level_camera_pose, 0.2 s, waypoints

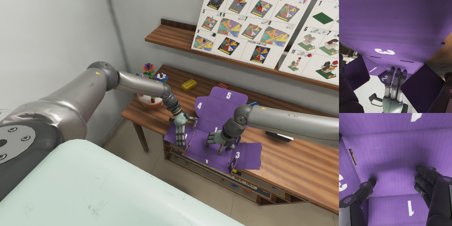R 263 719 300, 1 100 8, -91 -2 40, 82, tips 0 -51 145, 23 50 146, 0 49 147, -23 49 147. L 125 714 369, 54 67 -50, 58 13 80, 126, tips 0 103 125, 23 -101 130, 0 -103 128, -23 -103 128. Base. Camera 1500, 0 81 58, 100 0 0
R566680325501600508409498540082t500500500i500500500m500500500r500500500 L531678342554567450558513580126t500500500i500500500m500500500r500500500 B500500500

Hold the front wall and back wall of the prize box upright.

R566682325504600509409500541080t500502500i500509501 L530679339560569459558498582126i500499499m500500499
